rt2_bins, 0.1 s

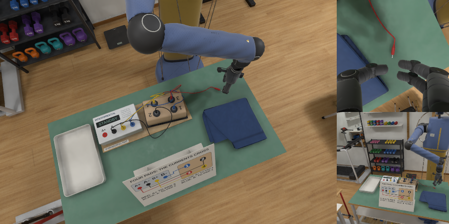R 596 184 87, -1 0 -100, -91 40 1, 21, tips 0 -22 158, 15 21 160, -15 21 160. Base. Camera 1032 -166 1047, -30 0 -95, 9 100 -3

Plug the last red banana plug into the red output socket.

0 128 128 127 128 128 128 220 128 128 128 128 128 128 128 128 128 128 128 128
